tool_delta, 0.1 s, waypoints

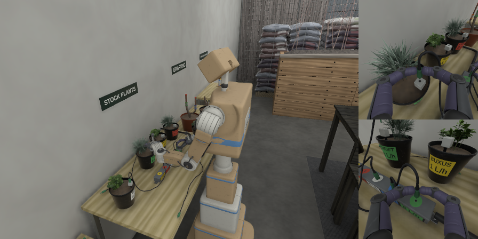R -74 901 1436, -93 36 -9, -10 -1 99, 7, tips 0 -14 129, 0 9 131. L -255 777 1292, -35 34 87, 93 1 37, 7, tips 0 14 130, 0 -9 131. Base. Camera 983, -2 42 91, 100 5 0

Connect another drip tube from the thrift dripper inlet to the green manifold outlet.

R487498505500498500493t500506496i500489493 L487500505500501500493t500493496i500511494 B500499500
